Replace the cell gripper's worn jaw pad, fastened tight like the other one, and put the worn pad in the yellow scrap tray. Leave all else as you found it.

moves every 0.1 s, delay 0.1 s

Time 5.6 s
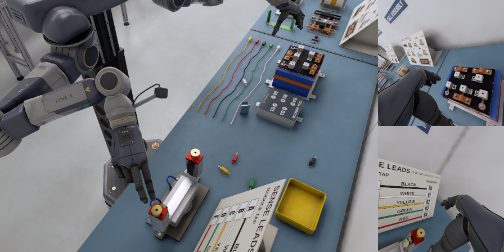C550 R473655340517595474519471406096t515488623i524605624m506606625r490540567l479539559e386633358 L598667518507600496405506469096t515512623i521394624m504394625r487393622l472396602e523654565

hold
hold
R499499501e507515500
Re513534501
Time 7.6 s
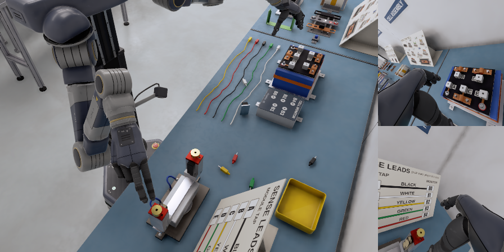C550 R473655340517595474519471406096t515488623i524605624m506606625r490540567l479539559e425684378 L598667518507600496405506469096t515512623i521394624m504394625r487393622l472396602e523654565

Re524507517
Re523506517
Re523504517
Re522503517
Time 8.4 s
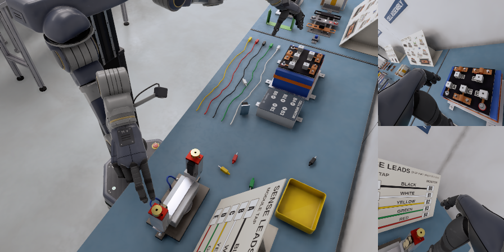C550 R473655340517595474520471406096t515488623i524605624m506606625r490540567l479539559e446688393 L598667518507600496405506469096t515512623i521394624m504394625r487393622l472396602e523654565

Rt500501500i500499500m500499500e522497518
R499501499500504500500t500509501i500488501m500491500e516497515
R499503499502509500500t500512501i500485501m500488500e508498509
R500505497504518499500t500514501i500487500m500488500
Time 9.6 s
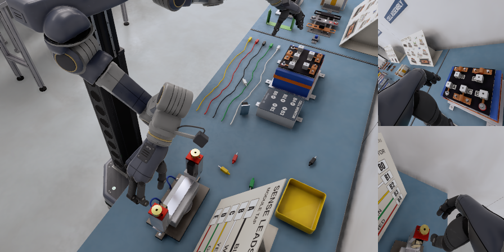C550 R476666336501599486429491430041t515518624i524574625m506575625r490540567l479539559e473676411 L598667518507600496405506469096t515512623i521394624m504394625r487393622l472396602e523654565

R501512494506534498500t501514498i499493499m500493498r500500497l500501498e528460498
R501511494507533498500t500504500i500498500m500497500r500500499l500501500e524457492
R501511495506531498500t500497501i500503501m500501501l500500501e519456487
R500511496504524499500r500500501e511467488
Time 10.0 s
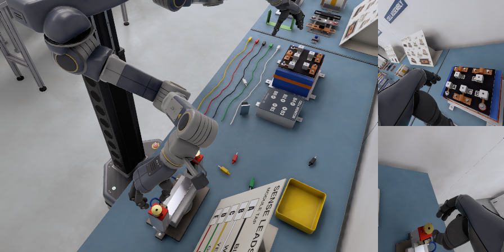C550 R477671334499600496403498475029t516526624i523570625m506570625r490540565l479540559e485658411 L598667518507600496405506469096t515512623i521394624m504394625r487393622l472396602e523654565

R499509497502513499500e505482492
R499509499501505499500e502493497
R499510499e501497500
R499511499e501499502
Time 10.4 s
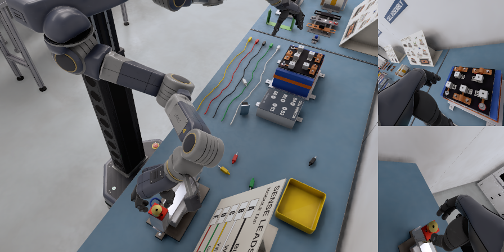C550 R478676333500600500400500493038t515520625i523574626m506573625r490540566l479539560e488649408 L598667518507600496405506469096t515512623i521394624m504394625r487393622l472396602e523654565

R498511500500500500500e501500503
R498511500e501499503
R499509499e501498502
R499506500e501498501
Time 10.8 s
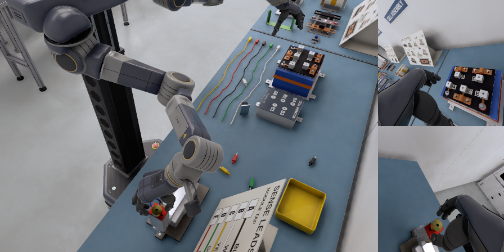C550 R478681333500600500400500493038t515520625i523574626m506573625r490540566l479539560e489649409 L598667518507600496405506469096t515512623i521394624m504394625r487393622l472396602e523654565

hold
R498500500
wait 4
R498500499
hold
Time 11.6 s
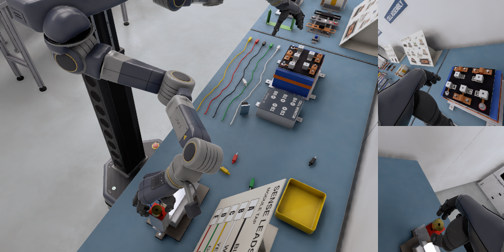C550 R478682333500600500400500493038t515520625i523574626m506573625r490540566l479539560e489648410 L598667518507600496405506469096t515512623i521394624m504394625r487393622l472396602e523654565

hold
R499500500t500503500i500499500m500499500
R498501500t500507500i500494500m500495500
R498501501e502495502
R498501501500499499500t500506500i500494500m500495500e504491503
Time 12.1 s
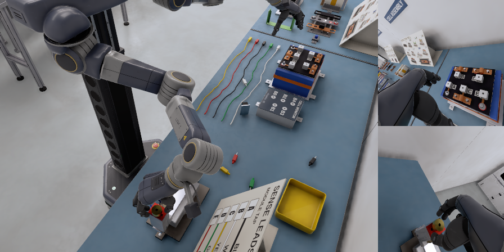C550 R478682333500600500400500493034t515523625i523572626m506572625r490540566l479539560e489649410 L598667518507600496405506469096t515512623i521394624m504394625r487393622l472396602e523654565

R498500500t500505500i500494500m500495500e503493502
R498499500500499500500t500500499i500494500m500495500
Ri500494500m500495500
Rt500503499i500498499m500499499
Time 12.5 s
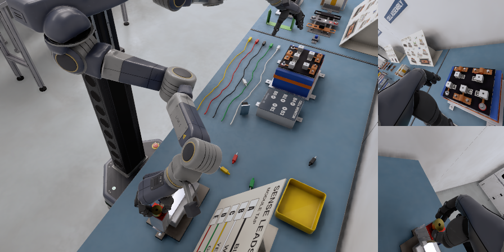C550 R478682333500600500400500491023t515527625i524565626m506566626r490540566l479539560e490646411 L598667518507600496405506469096t515512623i521394624m504394625r487393622l472396602e523654565

R499500500t501516497i499494498m500495498r500500499l500500499
R499500500500499500500t502528491i498489496m500490495r500500497l501500497
Rt504534486i498484494m500486493
Rt503532487m499485493r500500497l501501497
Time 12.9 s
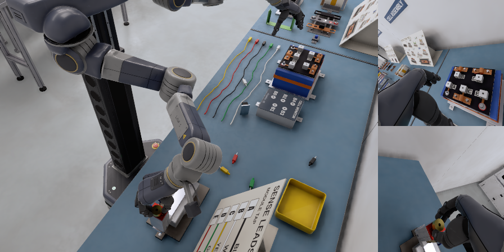C550 R478682333500600500400500490020t515528624i524564626m506564625r490540565l479539559e490646412 L598667518507600496405506469096t515512623i521394624m504394625r487393622l472396602e523654565

R497499500500499500500i497483494r500500497l501500497
R498499500500496500500t503528489i497486495m499486494
R498499500500492500500t504530488i497485495r500500497l500500498
R498499500500485500500t504529489i498486495r500501497l500500498
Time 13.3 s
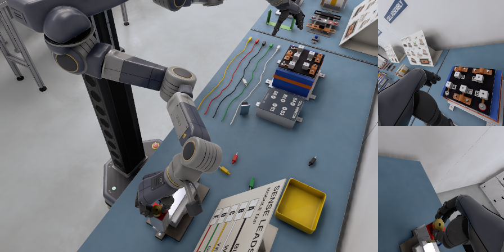C550 R478682333500600500401500487019t515529624i524563625m505564625r490540561l479539555e490647412 L598667518507600496405506469096t515512623i521394624m504394625r487393622l472396602e523654565

R498499500500478500500t502523492i498489496m500490496l500500498
R498500499500465500500r500501497l500501498e499511528
R498500499500453500500i498488496
R498499500500449500500t501525491i498488496r500501498l500501499
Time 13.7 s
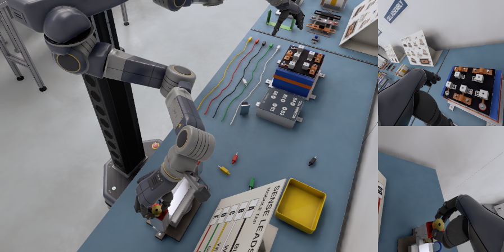C550 R478682333500600500412500453019t517529624i524563625m506563625r490541558l479540553e490651421 L598667518507600496405506469096t515512623i521394624m504394625r487393622l472396602e523654565

R498500499500449500500t501529489i497485495m500488495l500501499
R498500499500451500500t502532487i497484494m500486494r500502499e498502515
R498499500499453500500
R498500499499454500500t501532487
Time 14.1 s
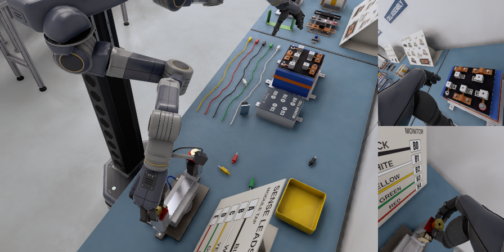C550 R478682333500600501470501405019t517529624i523563625m506563625r490542556l478541551e488655432 L598667518507600496405506469096t515512623i521394624m504394625r487393622l472396602e523654565

R498500499500454500500r499501500
R498499499500452500500
R498500499500449500500e500496457
R499500499500447500500
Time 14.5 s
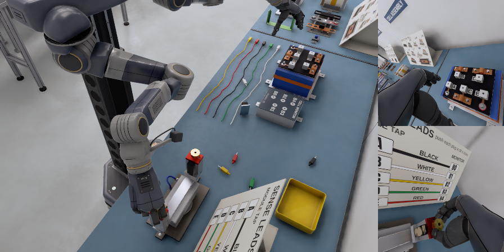C550 R478682333499600500540500408019t517529624i524563625m506563625r490543556l478541551e488655424 L598667518507600496405506469096t515512623i521394624m504394625r487393622l472396602e523654565

R499499499501446499500
R499499499501447499500e487496447
R498500499501448499500e488488453
R498500499501448500500e496460459
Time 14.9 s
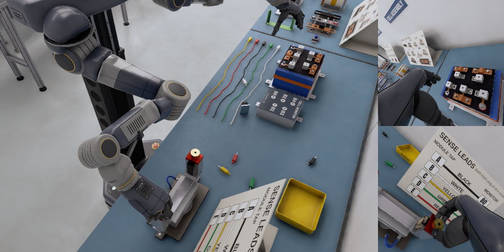C550 R478682333499600499594501466018t517529624i524563625m506563625r490543556l478541551e485653402 L598667518507600496405506469096t515512623i521394624m504394625r487393622l472396602e523654565

R498500499501447500500e501435466
R499500500501446500500t499531487i497483494e495432468
R499499500501446500500e488445473 Le501501499
R498499500501446500500e485459477
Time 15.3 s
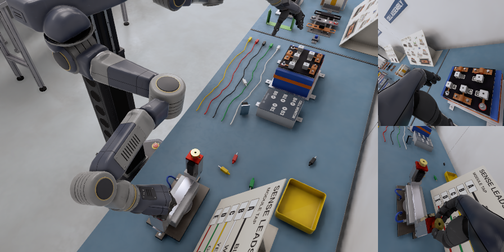C550 R478682333499600499590501543018t517530624i524564625m506563625r490543556l478541551e483631387 L598667518507600496405506469096t515512623i521394624m504394625r487393622l472396602e523654565

R498499500501446500500e484468480
R499499500501448501500e487477487
R499499500500456501500e491484491
R499499500500467500500e495490496
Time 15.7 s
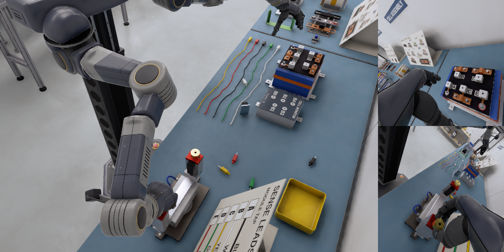C550 R478682333500600500530500595018t516530624i524563625m506564625r490543556l478541551e477616379 L598667517507600496405506469096t515512623i521394624m504394625r487393622l472396602e523654565

R499499500500483500500
R499499500500495500500t500530488
Rt499522492i498488496m500490495r500500499
Rm500490496
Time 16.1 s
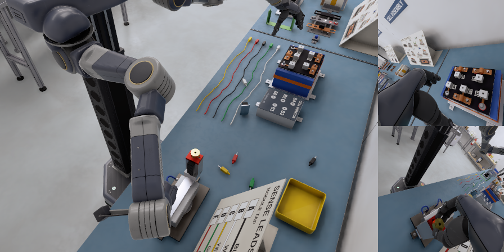C550 R478682333500600500500500600018t516530624i524563625m506564625r490543556l478541551e476613378 L598667518507600496405506469096t515512623i521394624m504394625r487393622l472396602e523654565

hold
hold
hold
hold
R499499501t500514496i499492498m500493497e498496499
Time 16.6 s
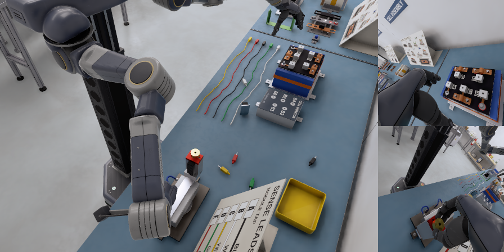C550 R478682333500600500500500600019t515530624i524564625m506564625r490543556l478541551e477613378 L598667518507600496405506469096t515512623i521394624m504394625r487393622l472396602e523654565

R499499501500501500500t500503499i500498499m500498499e497495498
Rt500499500i500501500m500501500e497496498
R499499501500503500500t500498500i500503500m500503500
R499499501500512500500t500497500i500504500m500504500
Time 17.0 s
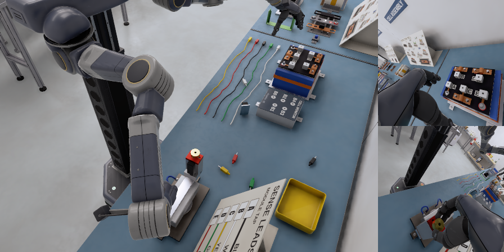C550 R478682333500600500501500600023t515527624i524565625m506566625r490543556l478541551e476611378 L598667518507600496405506469096t515512623i521394624m504394625r487393622l472396602e523654565

R499499501500524500500t500496500i500505500m500505500r500499501l500500501e495491496
R499500500500538499500t500496500m500503500r500498504l500500503
R498500500500548499500t500498500i499502500l500499503e497483503
R498499501500552500500r500498506l501498506
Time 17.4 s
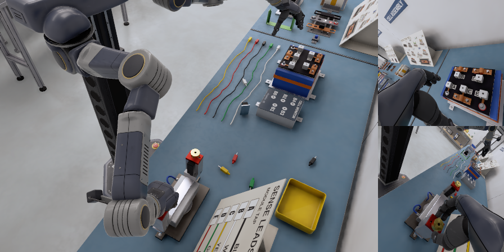C550 R478682333500600500545500589032t515523624i524570625m506570625r490542558l478541553e474607377 L598667518507600496405506469096t515512623i521394624m504394625r487393622l472396602e523654565

R499499501500553500500r500500504l501499503
R499499500500553500500r500500503l500500503
R499499501500553500500r500500502l500500502e514490527
R499500501499553500500r500500502e521498535
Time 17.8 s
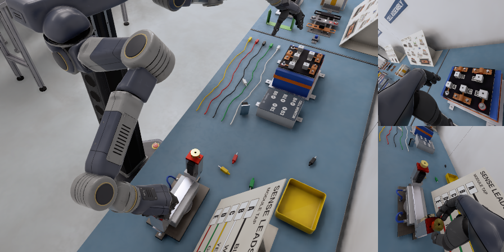C550 R478682333500600501596500527032t515523624i523570625m506570625r490541563l478540557e476600384 L598667518507600496405506469096t515512623i521394624m504394625r487393622l472396602e523654565

R499500500499553500500r500500502
R498500500500553500500r500500502l501500501e523506546
R498499501500552500500
R499499501500548500500e514502550
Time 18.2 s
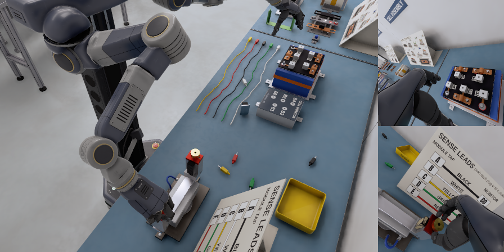C550 R478682333500600501585500447032t515523624i523570625m506570625r490541565l478540559e485600401 L598667518507600496405506469096t515512623i521394624m504394625r487393622l472396602e523654565

R499500500500543500500
R499501500500539501500e509511542
R500501500500534501500
R500500500500530501500
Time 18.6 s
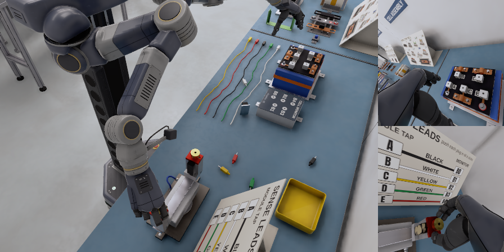C550 R477682333500600501535501406032t515523624i523570625m506570625r490541566l479540559e490602421 L598667518507600496405506469096t515512623i521394624m504394625r487393622l472396602e523654565

R500500500500529501500
R500500499500529500500
R499500499500530500500e507538518
R499500499500530500500e507553515
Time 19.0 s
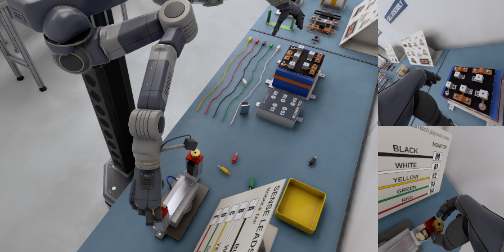C550 R478682333500600501491501400032t515523624i523570625m506570625r490541566l479540559e491607431 L598667518507600496405506469096t515512623i521394624m504394625r487393622l472396602e523654565

R499500500500532500500
R499501500500537500500
R498500499500542499500
R498500499500546499500e501519474
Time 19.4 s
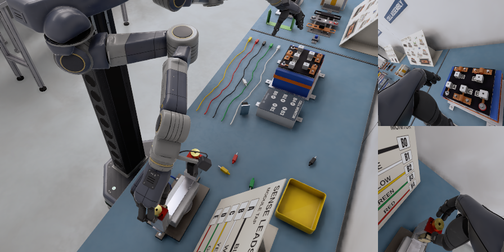C550 R478682333500600500442500419032t515523624i523570625m506570625r490541566l479540559e493627434 L598667518507600496405506469096t515512623i521394624m504394625r487393622l472396602e523654565

R498501499500551499500e501506461
R498501499500548500500
R499499499501540499500
R498499500501525499500
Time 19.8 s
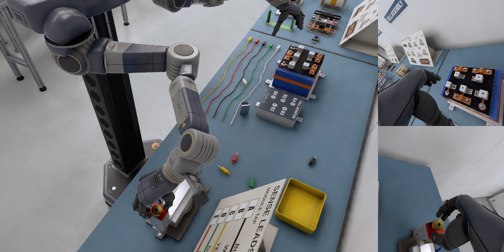C550 R478682333499600499403499477032t515523624i523570625m506570625r490541566l479540559e494632420 L598667518507600496405506469096t515512623i521394624m504394625r487393622l472396602e523654565

R498499500501510499500
Re499496496
hold
R499501500
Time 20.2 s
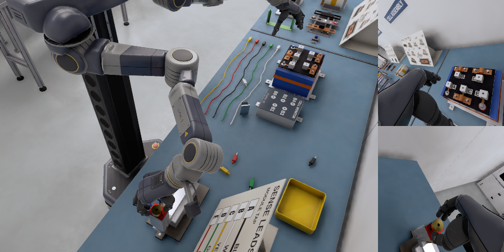C550 R478681333499600500400499493032t515523624i523570625m506570625r490541566l479540559e493632413 L598667518507600496405506469096t515512623i521394624m504394625r487393622l472396602e523654565

hold
hold
hold
R499500499
hold
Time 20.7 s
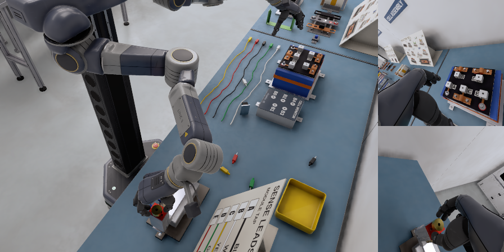C550 R478682333500600500400500493032t515523624i523570625m506570625r490541566l479540559e493631413 L598667518507600496405506469096t515512623i521394624m504394625r487393622l472396602e523654565

hold
R498501500t500502500i500499500m500499500
Rt500505500i500495500m500495500
R498500500500499499500
Rt500505500i500495500m500495500
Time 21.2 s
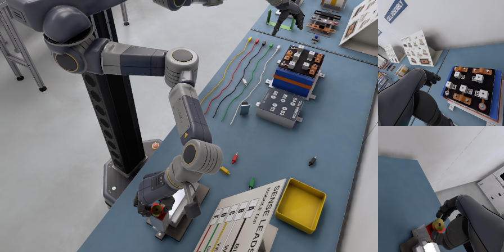C550 R478682333500600500400500492026t515526624i523568625m506567625r490541566l479540559e493632413 L598667518507600496405506469096t515512623i521394624m504394625r487393622l472396602e523654565

Rt500499500i500495500m500495500
R498500500500499500500t500499500i500495500m501500500
Rt500505499i500498499m500498499
R499500500500498500500t501516496i499496498m500495498r500500498l500500498
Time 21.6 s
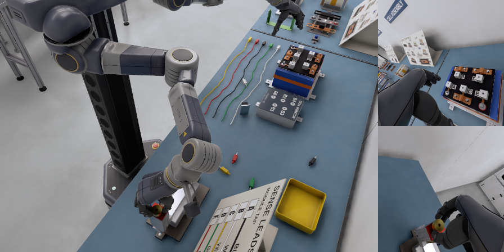C550 R477682333500600500400500491023t515526625i524563626m506565625r490541566l479540559e493631413 L598667518507600496405506469096t515512623i521394624m504394625r487393622l472396602e523654565

R499500500500492500500t502522493i499493497m499491496r500500497
R499499500500483500500t501517495i499493498m500493497l501500497e502501517
R498499500500469500500i499492498m500492497r500500497
R498499500500457500500r500500497l501501498e502497537
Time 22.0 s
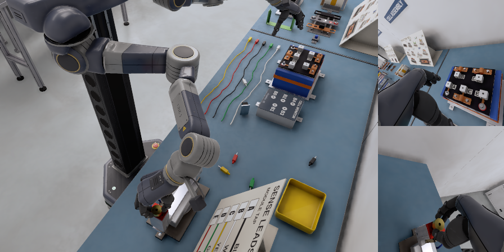C550 R478682333500600501404501471020t516529624i524564625m506564625r490541563l479540557e493632418 L598667518507600496405506469096t515512623i521394624m504394625r487393622l472396602e523654565

R498499500499451500500t501518495i499491498l500500498
R499499500499451500500t501520494i498490497m500491497r500500497l500500498
R498499499499457500500t501522493i498489497m499490496l500500498e499472519
R498499499500463500500r500501497l500501498e499459507
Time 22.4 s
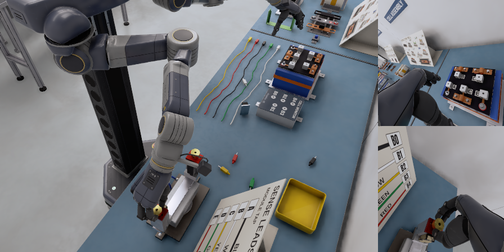C550 R478682333500600500447501415019t516529624i524564625m506564625r490540560l479540554e494629433 L598667518507600496405506469096t515512623i521394624m504394625r487393622l472396602e523654565

R498500499500466500500l500501498
R498499499499467500500e495460489
R498499500499469501500r500501498l500501498e495471485
R498500500500470501500e499491485
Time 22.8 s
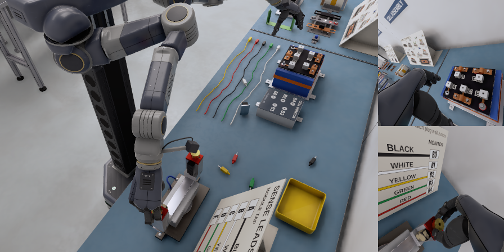C550 R478682333501600500496500400019t516529624i524564626m505563625r490541557l478541552e492611432 L598667518507600496405506469096t515512623i521394624m504394625r487393622l472396602e523654565

R498500499500467500500
R498499499500464500500
R498500499500461500500
R498500499500456500500e496502457
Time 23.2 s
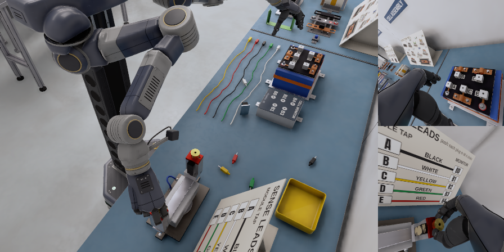C550 R478682333500600500546501411019t516529624i524564626m505563625r490542556l478542551e492607423 L598667518507600496405506469096t515512623i521394624m504394625r487393622l472396602e523654565

R499500499500452500500
R499500499501450500500e488504449
R499499499501449500500t499522492i498489496r499501500
R499499499501449499500e485509457
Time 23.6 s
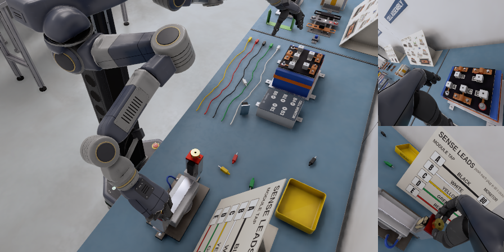C550 R478682333499600500593501464019t517529624i524564626m505563625r490542556l478542551e489609403 L598667518507600496405506469096t515512623i521394624m504394625r487393622l472396602e523654565

R499500499501449500500
R498500500501449500500e485512468
R498500500501449500500e482499471
R499500500501449500500e480488474
